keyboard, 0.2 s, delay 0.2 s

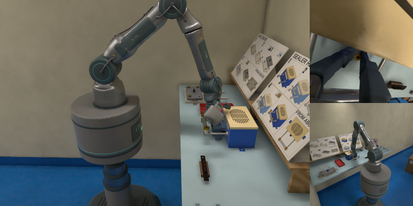R 266 631 921, 14 96 -23, 3 -24 -97, 20. Base. Camera 644, -2 43 90, 100 5 0

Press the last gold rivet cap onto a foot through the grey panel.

> x7
